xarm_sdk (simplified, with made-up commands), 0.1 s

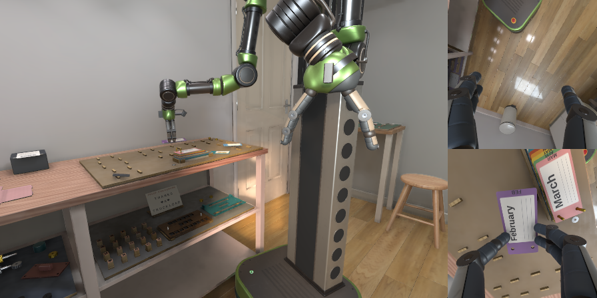R 443 -406 111, -2 -3 -100, 10 99 -3, 39, tips 0 -29 146, 12 27 147, -12 27 147. L 321 391 213, 0 0 -100, -58 82 0, 126, tips 0 75 145, 12 -74 147, -12 -74 147. Base. Camera 676 690 295, -42 -88 -22, -90 43 -3
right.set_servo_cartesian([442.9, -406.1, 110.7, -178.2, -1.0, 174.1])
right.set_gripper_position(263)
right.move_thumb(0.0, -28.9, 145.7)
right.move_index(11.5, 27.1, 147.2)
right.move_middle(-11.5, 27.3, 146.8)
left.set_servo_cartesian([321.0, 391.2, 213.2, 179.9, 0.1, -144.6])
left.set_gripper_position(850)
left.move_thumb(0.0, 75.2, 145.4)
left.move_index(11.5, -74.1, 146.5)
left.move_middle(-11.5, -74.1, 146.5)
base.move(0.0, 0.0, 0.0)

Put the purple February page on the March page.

right.set_servo_cartesian([420.8, -363.3, 110.1, -179.1, -0.5, 183.6])
right.set_gripper_position(162)
right.move_thumb(0.0, -25.1, 144.9)
right.move_index(11.5, 23.9, 146.4)
right.move_middle(-11.5, 24.2, 146.0)
left.set_servo_cartesian([320.9, 391.3, 213.2, 179.9, 0.0, -144.6])
base.move(-0.1, 0.0, 0.0)
